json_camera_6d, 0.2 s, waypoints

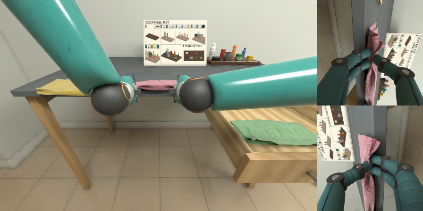R 77 -66 486, -1 -19 98, 0 98 19, 0, tips 0 -5 142, 12 7 144, -12 7 144. L -96 -66 476, -1 -22 98, 1 -98 -22, 1, tips 0 12 147, 12 -6 148, -12 -6 147. Base. Head 0 32. Camera 1062, 0 -85 -52
{"right": {"position": [0.077, -0.066, 0.486], "rotation": [1.000, -0.002, 0.006, 0.000, 0.982, 0.188], "gripper": 0.000, "thumb": [0.000, -0.005, 0.142], "index": [0.012, 0.007, 0.144], "middle": [-0.012, 0.007, 0.144]}, "left": {"position": [-0.096, -0.066, 0.476], "rotation": [-1.000, -0.006, -0.008, 0.008, -0.976, -0.217], "gripper": 0.001, "thumb": [0.000, 0.012, 0.147], "index": [0.012, -0.006, 0.148], "middle": [-0.012, -0.006, 0.147]}, "base": [0.000, 0.000, 0.000], "head": [0.002, 0.551]}

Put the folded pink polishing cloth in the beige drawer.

{"right": {"position": [0.077, -0.072, 0.479], "rotation": [1.000, -0.001, 0.006, 0.000, 0.987, 0.162], "gripper": 0.000, "thumb": [0.000, 0.010, 0.133], "index": [0.012, -0.005, 0.138], "middle": [-0.012, -0.005, 0.138]}, "left": {"position": [-0.096, -0.072, 0.469], "rotation": [-1.000, -0.006, -0.008, 0.008, -0.981, -0.192], "gripper": 0.000, "thumb": [0.000, -0.015, 0.131], "index": [0.012, 0.017, 0.136], "middle": [-0.012, 0.014, 0.136]}, "base": [0.000, 0.000, 0.000], "head": [0.002, 0.551]}
